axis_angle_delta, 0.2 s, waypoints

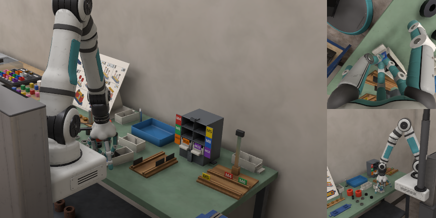R 371 150 45, 9 -4 -100, 98 -19 9, 0, tips 0 -6 146, 89 -29 145, 6 6 149, -6 7 147, -90 -29 145. Base. Camera -561 -976 852, 69 62 -38, 68 -73 4

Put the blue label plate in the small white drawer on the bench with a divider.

position: -0.1 -0.1 -0.2; rotation: 0.92 -0.38 0.04 1.4; thumb: 0.0 1.3 -0.8; index: 0.0 0.0 0.0; middle: -1.1 -1.5 -1.1; ring: 0.9 -1.1 -0.9; little: -0.1 0.0 0.0
base: 0.0 0.0 0.0
